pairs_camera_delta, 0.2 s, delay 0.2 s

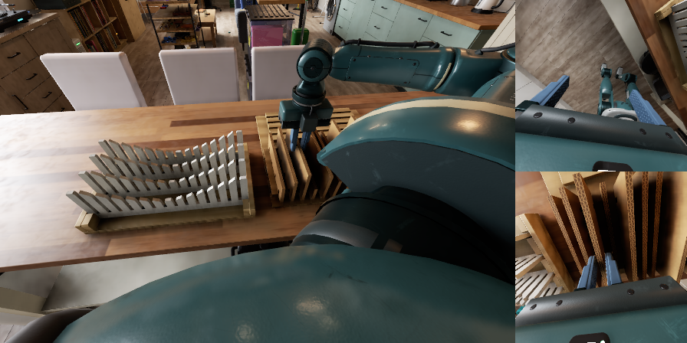R 107 -69 536, 0 66 75, 99 -8 7, 17. L -376 151 96, 0 66 75, 70 -54 47, 110. Base. Head -46 49. Camera 466, 0 -66 -75

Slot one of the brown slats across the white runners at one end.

R: position x=+0 y=+1 z=+3 rotation rx=+0.1 ry=+0.0 rz=+0.0 | L: position x=+0 y=+0 z=+0 | base forward=+0 left=+0 turn_left=+0.0
